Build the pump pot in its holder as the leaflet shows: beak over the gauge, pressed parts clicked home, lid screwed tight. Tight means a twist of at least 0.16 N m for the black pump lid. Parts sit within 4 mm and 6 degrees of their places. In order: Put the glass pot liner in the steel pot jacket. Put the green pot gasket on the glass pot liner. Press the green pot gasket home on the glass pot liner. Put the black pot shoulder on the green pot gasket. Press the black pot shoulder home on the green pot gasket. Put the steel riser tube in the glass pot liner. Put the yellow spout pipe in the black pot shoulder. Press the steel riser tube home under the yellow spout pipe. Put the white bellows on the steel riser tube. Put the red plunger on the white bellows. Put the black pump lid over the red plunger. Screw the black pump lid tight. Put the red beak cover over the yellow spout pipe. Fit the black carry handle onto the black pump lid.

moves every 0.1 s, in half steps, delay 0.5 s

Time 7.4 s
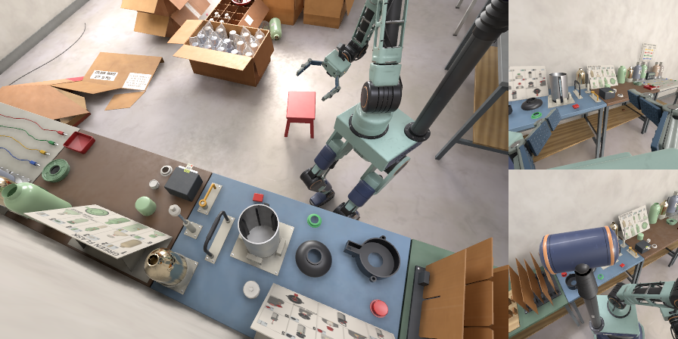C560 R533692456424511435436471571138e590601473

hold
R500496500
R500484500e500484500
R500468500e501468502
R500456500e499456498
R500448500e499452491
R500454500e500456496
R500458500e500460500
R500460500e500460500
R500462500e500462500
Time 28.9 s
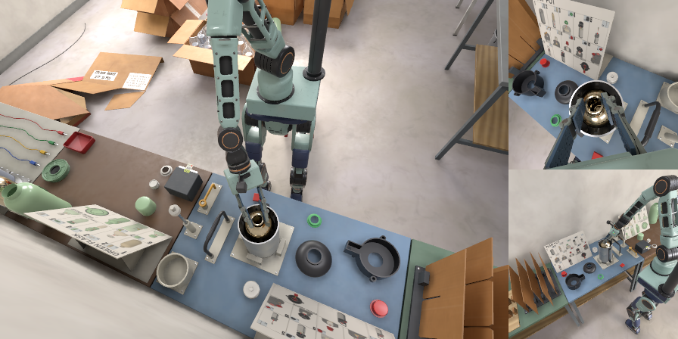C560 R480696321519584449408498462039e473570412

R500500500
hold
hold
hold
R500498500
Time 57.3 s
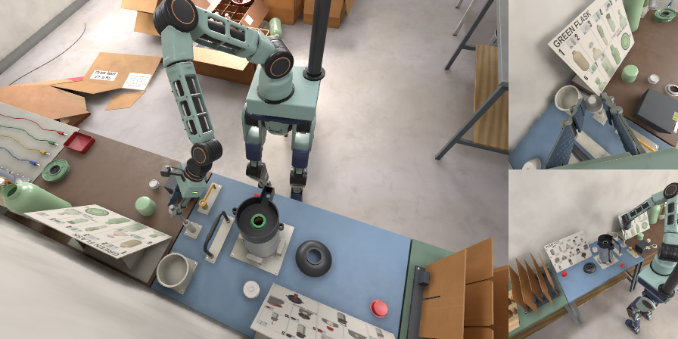C560 R409702334443578474459500591036e435591418

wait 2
R498488501
R498470501
R500448500
R502430499
R502414499e532458532
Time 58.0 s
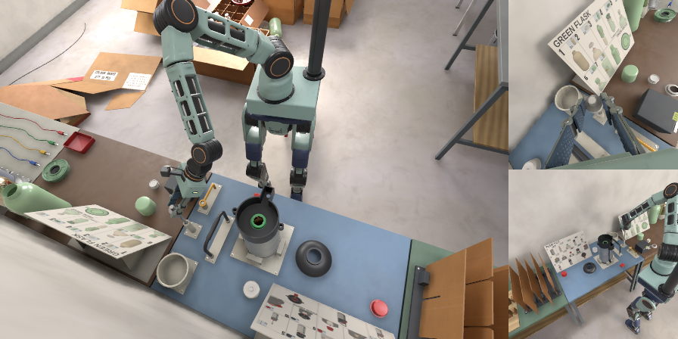C560 R409702334443578474459500591036e435591418

R502402499e535458540
R514400496500492500500e542454545
R529402495500482500500e547454549
R540418493500474500500
R543432491500468500500
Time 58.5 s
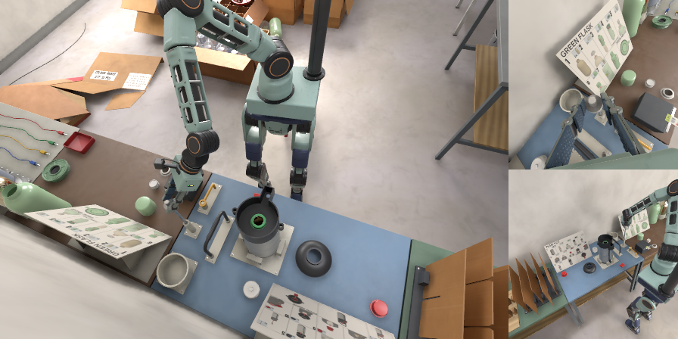C560 R409691334443577474459500591036e440584422

R545442490500464500500
R545446490500464500500e514488552
R546448492498464501500e500498551
R546452492500466500500
R548454491500466500500
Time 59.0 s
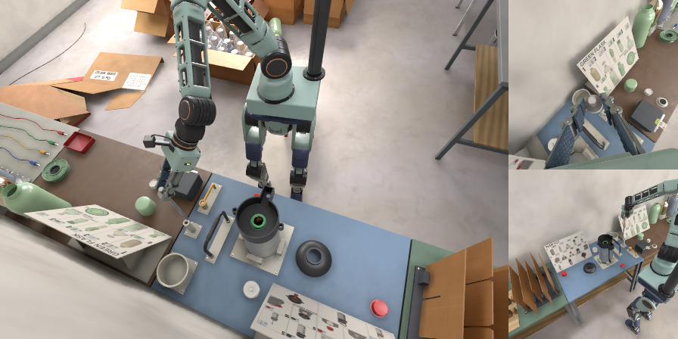C560 R416664333447578465445500584036e452572435

R550452490499464498500
R550452490499464498500
R548454491500464500500
R551456489500464500500
R552458490500466500500
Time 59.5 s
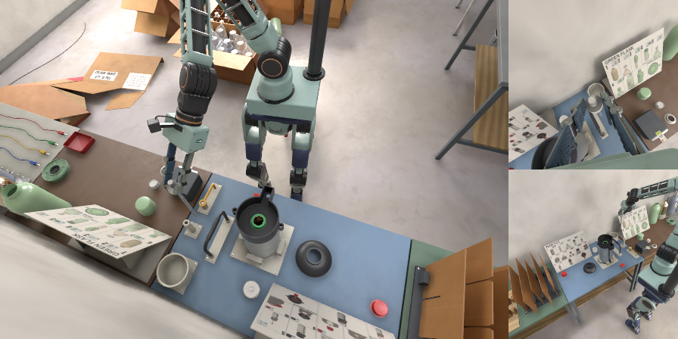C560 R429649331461577450421499561036e455569448

R557460490500464500500
R558462489500464500500
R558464489499464498500
R561468490499464498500
R563472489500464500500
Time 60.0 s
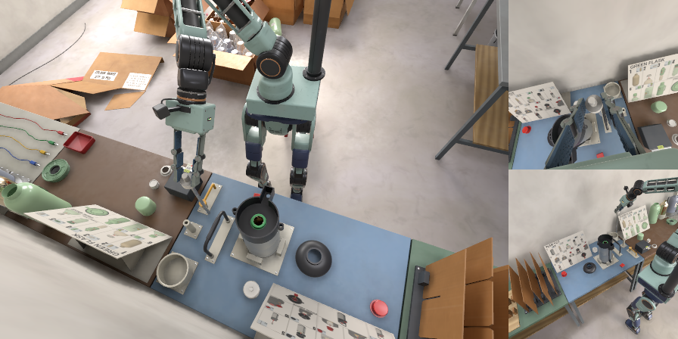C560 R443636328480577440405499531036e445576457

R565476488500466500500
R566482487500466500500
R566488490500466500500
R559498491500468500500
R549506492499474498500
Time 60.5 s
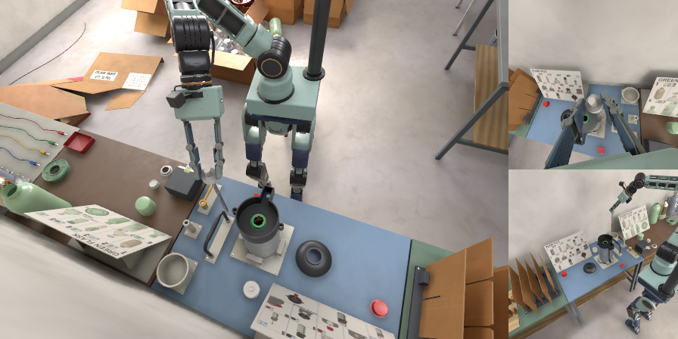C560 R459626326501577436400499497036e435585455

R532512495499482498500
R517514497500488500500
R509508499
R502502499500498500500
hold
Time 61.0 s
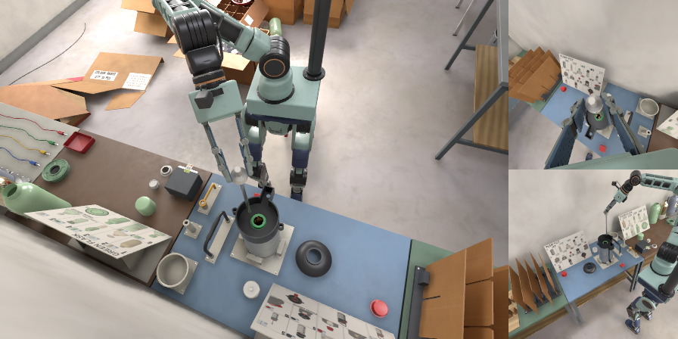C560 R476623323520578440406499466036e429590444

R498500501
R500502500
R498512501
R497528499
R496550500
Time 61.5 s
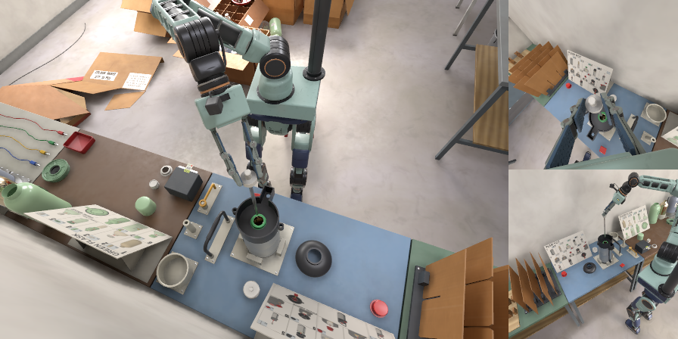C560 R480625322525577442409499459036e427593440

R498570501
R498580501
R500584500
R501586502
R501588502
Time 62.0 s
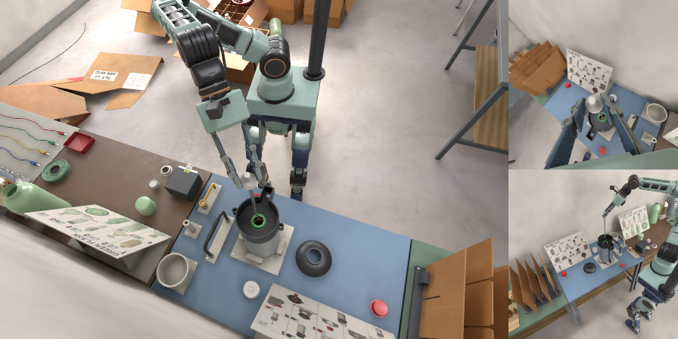C560 R479628322525577442409499459036e426594441

R498586501
R498586501
R500586500
R501584502
R499580503
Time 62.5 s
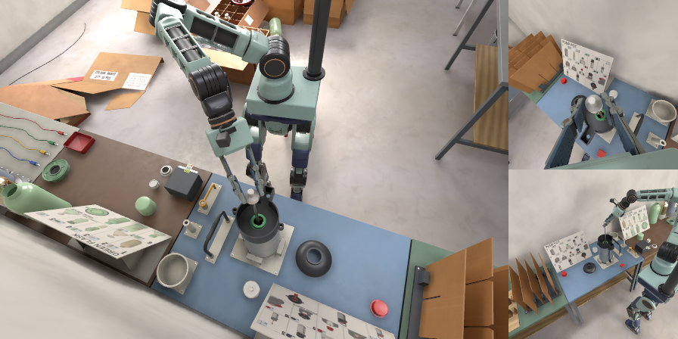C560 R479652322525577442409499459036e423600442

R499574503
R500556500501500502500
R500536500
R498518501
hold
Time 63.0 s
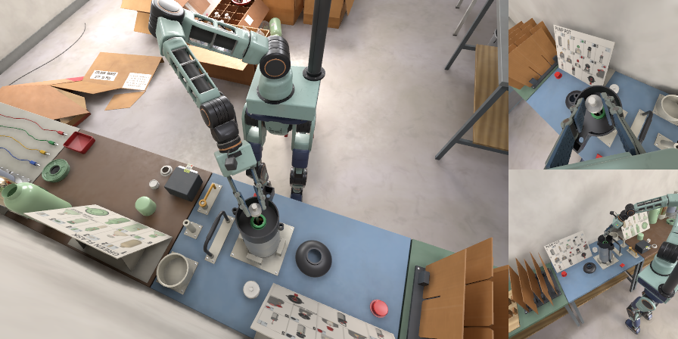C560 R479674322526577442409499459036e421603439

hold
R500498500
hold
hold
R503510501
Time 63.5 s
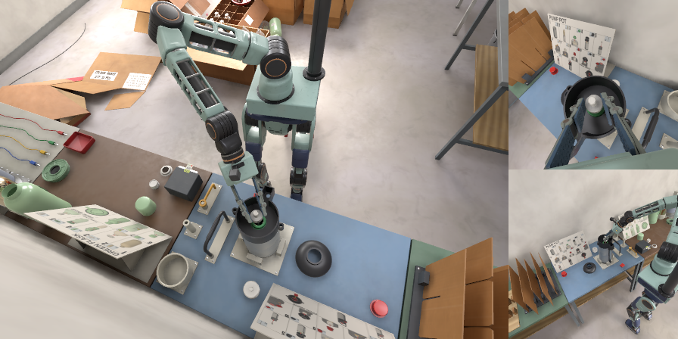C560 R479687322525577442409499459036e420605435

R505520501
R504526500
R500524500
R500522500
R501518502
R500510500
R500502500
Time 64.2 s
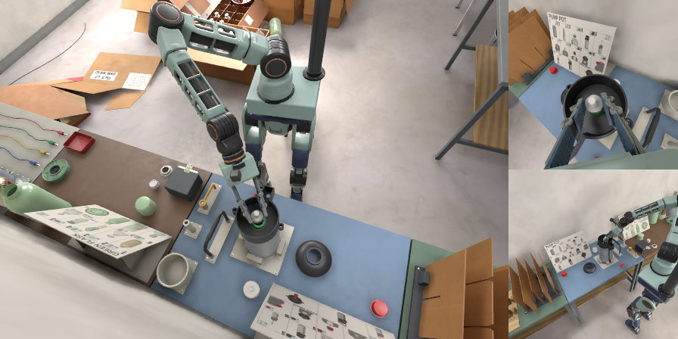C560 R480689322525577442409499459036e421604434

hold
hold
R500500500500500500528
hold
hold
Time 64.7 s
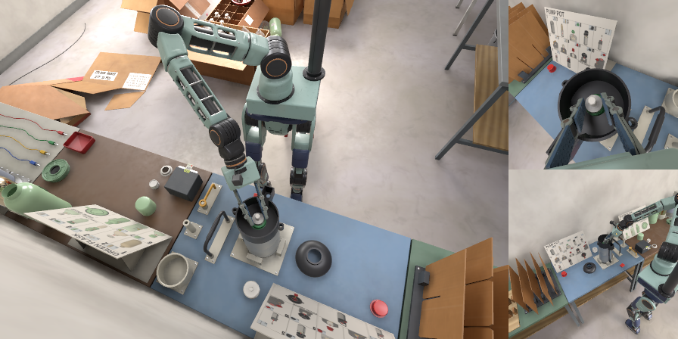C560 R480694322525577442409499459036e420606432

hold
hold
hold
hold
hold
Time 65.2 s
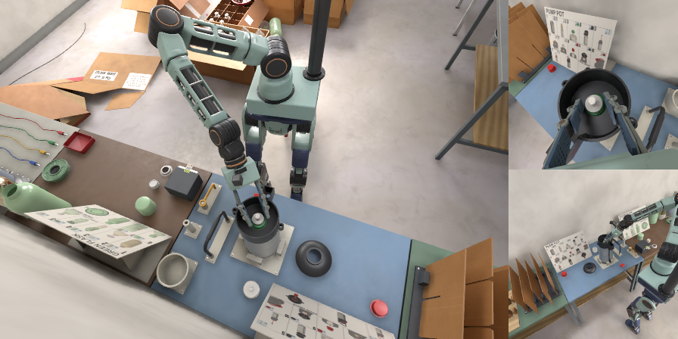C560 R480694322525577442409499459053e420606432

R498488504
R496472509
R491460517
R483454526500502500500
R464458542502506499500
R447466556502510499497e495504591
R434484566502518499500
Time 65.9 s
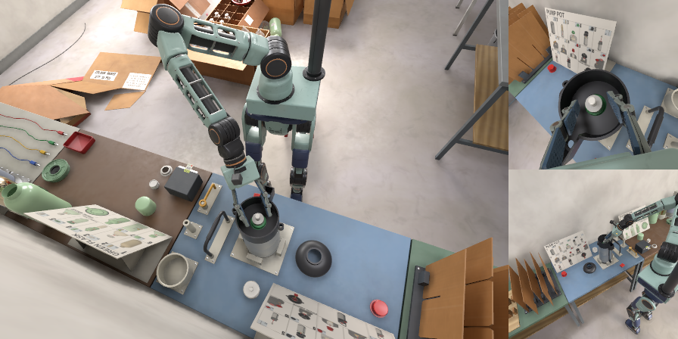C560 R479692323525577442409499459064e421605433

R425502569503524498494
R423524566503526498500
R421540560504528500494
R424554553504530500500e521484541
R430562547504530500496e513490522
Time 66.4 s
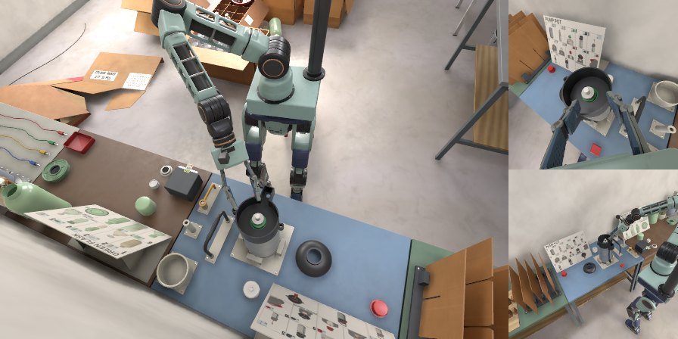C560 R470682334521578441406499465061e421602449

R433570544505528501500e502502511
R434574541507528500500e487524510
R436578537507530500500e471552514
R436580537505530501500e467572519
R439580535505528501500e467582519
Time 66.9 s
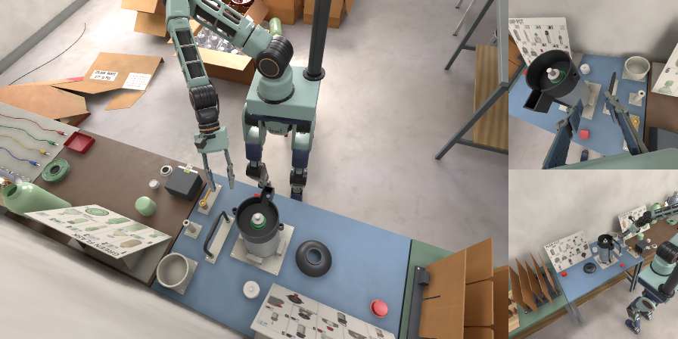C560 R449692350507579440400501490048e426599470

R442580531505528501500
R450576522504526500500
R461568513504522500500
R477552504504516502500
R488534500503510501500
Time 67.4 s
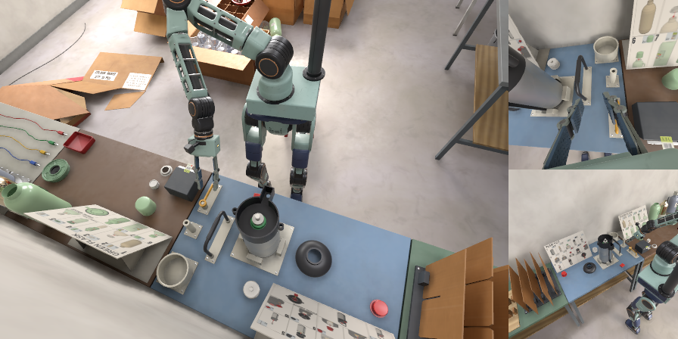C560 R431713361491582443402501517046e421610474

R497516499503506501500
R500504500
hold
hold
R497510495e496518505
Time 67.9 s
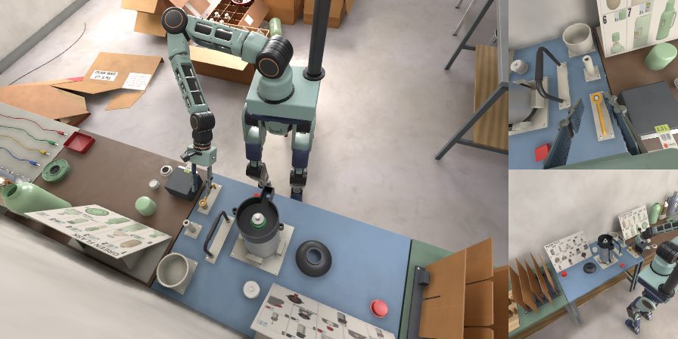C560 R420730365480584449407500537046e415630476

R497524490e493532495
R494540485
R492548482500498500500
R492550482
R494544485
